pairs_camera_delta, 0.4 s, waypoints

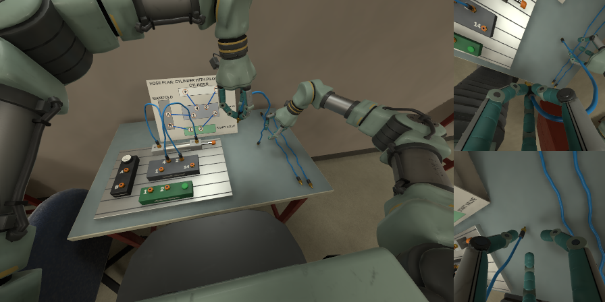R 211 -89 725, -35 50 79, 66 73 -18, 44, tips 0 -30 147, 26 15 146, -26 15 146. L 36 -109 434, 14 65 75, 41 -73 55, 8, tips 0 13 146, 9 -5 146, -10 -6 146. Base. Head -10 48. Camera 574, 0 -67 -75

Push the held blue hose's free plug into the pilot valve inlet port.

R: position x=-20 y=+25 z=+3 rotation rx=+6.4 ry=+0.9 rz=-1.2 grip=+1 index index_x=+0 index_y=+0 index_z=+0 middle middle_x=+0 middle_y=+0 middle_z=+0 | L: position x=+0 y=+0 z=+0 rotation rx=+0.1 ry=+0.0 rz=+0.0 grip=-8 thumb thumb_x=+0 thumb_y=-15 thumb_z=-8 index index_x=-18 index_y=+11 index_z=-13 middle middle_x=+19 middle_y=+12 middle_z=-13 | base forward=+0 left=+0 turn_left=+0.0
